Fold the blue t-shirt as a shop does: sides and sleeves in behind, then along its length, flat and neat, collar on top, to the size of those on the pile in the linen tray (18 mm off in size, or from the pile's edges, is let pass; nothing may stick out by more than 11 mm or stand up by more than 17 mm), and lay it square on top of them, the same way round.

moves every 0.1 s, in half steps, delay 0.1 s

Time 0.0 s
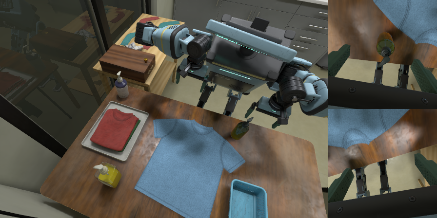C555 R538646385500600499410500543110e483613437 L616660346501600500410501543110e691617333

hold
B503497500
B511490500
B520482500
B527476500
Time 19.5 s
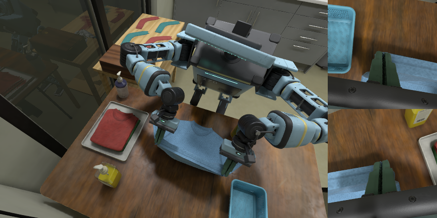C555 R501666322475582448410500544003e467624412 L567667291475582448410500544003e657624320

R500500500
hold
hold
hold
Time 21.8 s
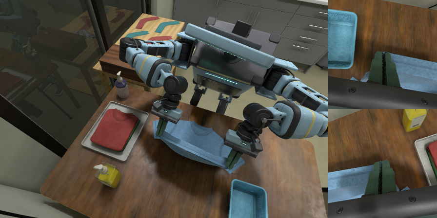C555 R503654326474580445410500543003e467618415 L568656294474580445410500543003e659618322

R500450510496500501500 L501452512494500502500
R499448508494500502500 L500448510
R498444507495500504500 L499446508497500502500
R498444507495500504500 L499444506494500502500e499472513
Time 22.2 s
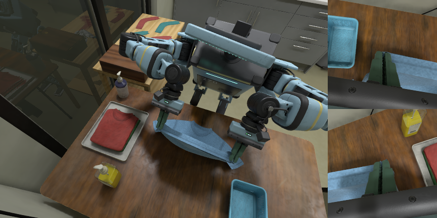C555 R503643328473577443410500543003e467614418 L568645297473578443410500543003e659614324

R498440504494500502500 L499444506494500502500e498476511
R497438502494500502500e503492500 L498440504492500503500e492492503
R496436501494500505500e503494498 L496436501491500504500e490492503
R492434499490500507500e507484502 L494434499491500504500
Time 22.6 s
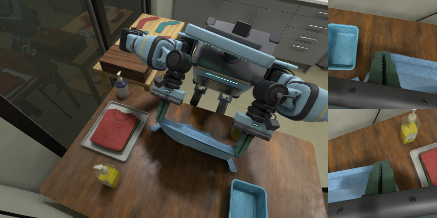C555 R502630329471574439410500543003e468610419 L568632298471574440410500543003e658610326

R490428497489500506500e508482504 L492430499489500506500
R489424496488500504500e508490494 L493426498489500506500e482490503
R488426491489500506500e510490493 L491428494489500506500e478494501
R489430488489500506500 L490432490489500506500e482482509
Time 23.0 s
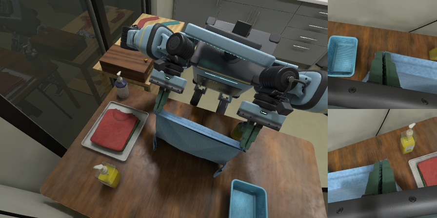C555 R500614329469568434410500543003e470607419 L566617298468568434410500544003e655606327

R489436488488500507500 L490434490488498504500
R489440488488500507500e510490493 L490438490489498506500e480486507
R487450485489500506500e508502484 L488448487489500506500e480500500
R486462481491500504500e508502487 L488460484489500506500e483500500
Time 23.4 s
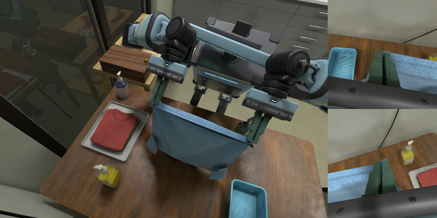C555 R498600326466561428410500543003e472604418 L564602296466562429410500543003e651603329

R485470476492500506500 L489468481491500504500
R484472475494500505500 L486470478494500505500
R482476469494500505500 L483474470494498505500
R478480464494500505500 L481478464494498505500
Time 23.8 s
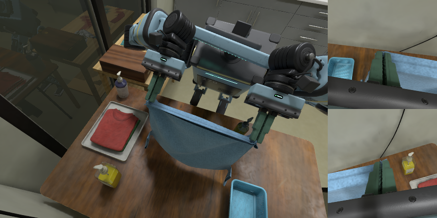C555 R495592321464556425410499543003e474604415 L561594292464556425410500543003e647602329

R476484458495498504500 L479482461495498504500
R477486455495498504500 L478484457495500504500
R477488455495500504500 L478488457495500504500
R478490457495500504500 L480490455495498504500
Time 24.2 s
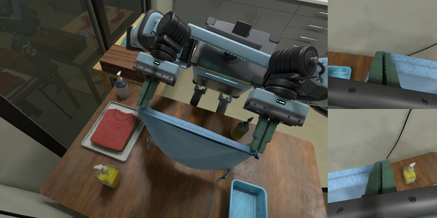C555 R490589312463552423409498542003e478604411 L556590283463552423410499543003e641602330

R479492458495500504500 L479492458495498504500
R478494459495500504500 L479494461495500504500e480500503
R480496463 L481496464495500504500e482498503
R485498469498500504500 L485496469
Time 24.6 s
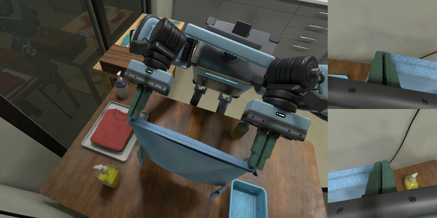C555 R485587303462548421409498542003e481604406 L551588274462549421409498542003e636602330

R491500482 L491500482
L499498496498500501500
L501498502
hold
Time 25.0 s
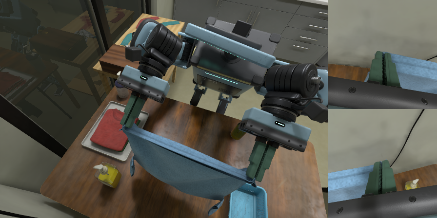C555 R483587298461547421409496542003e484604404 L549588269462547420409497542003e633603330

hold
hold
hold
hold
